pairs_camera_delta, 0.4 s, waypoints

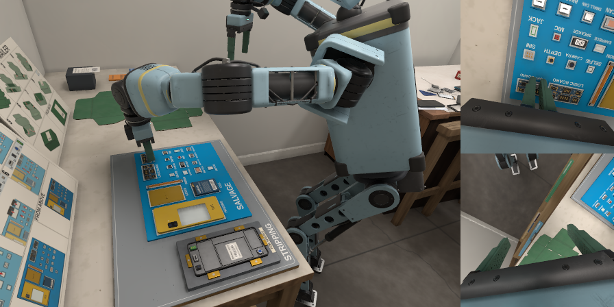R 28 -345 956, -5 83 56, -42 49 -77, 110. L -240 6 842, 8 80 60, 35 54 -77, 8. Base. Camera 518, 5 -83 -56

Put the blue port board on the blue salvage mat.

R: position x=+0 y=+0 z=+0 | L: position x=+0 y=+0 z=+0 grip=+4 | base forward=+0 left=+0 turn_left=+0.0
